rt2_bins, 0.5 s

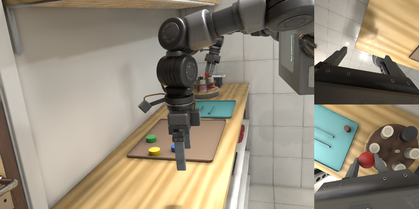R 457 -673 157, 30 18 -94, 50 -87 -1, 44. L 480 540 182, 0 0 -100, 0 -100 0, 110. Base. Camera 382 1220 504, 21 -94 -27, -98 -19 -10

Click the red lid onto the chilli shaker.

0 119 91 119 128 128 128 176 128 128 128 128 128 128 0 128 128 128
